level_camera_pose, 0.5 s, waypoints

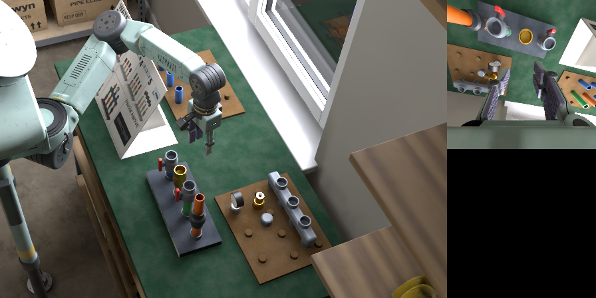R 60 1440 1124, 0 100 -1, -60 0 80, 46. Base. Camera 2431, 7 79 61, 100 -8 0
R515860531500600499440500580046 B500500500

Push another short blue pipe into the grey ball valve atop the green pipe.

R514875578499600496409500541046
